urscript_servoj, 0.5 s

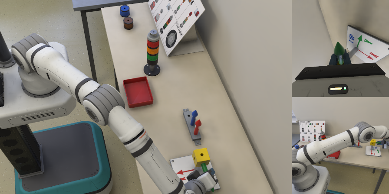R joints 59 74 50 57 77 -7, 575 -508 98, 65 51 -56, -67 3 -75, 16. Torso joints 483. Camera 223 -891 1184, 17 56 -81, 96 -26 2
servoj([1.0341, 1.2852, 0.8789, 1.0013, 1.3373, -0.1196])
rq_move(218)
set_torso([0.483])

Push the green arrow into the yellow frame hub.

servoj([1.0312, 1.2682, 0.9138, 1.0059, 1.3225, -0.1350])
rq_move(255)
